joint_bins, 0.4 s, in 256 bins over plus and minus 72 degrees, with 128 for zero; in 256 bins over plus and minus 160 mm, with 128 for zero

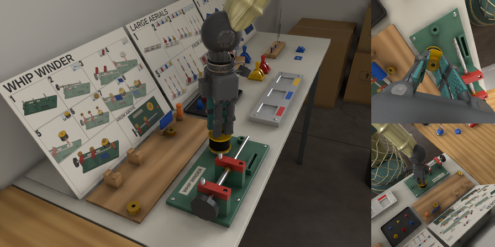R joints 131 -8 20 94 164 39 170, 768 22 95, 1 0 -100, -66 75 0, 25. Torso joints 574. Camera 557 653 537, 36 -75 -55, -91 -40 -5

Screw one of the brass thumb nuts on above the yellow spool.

128 128 128 128 128 128 128 89 128
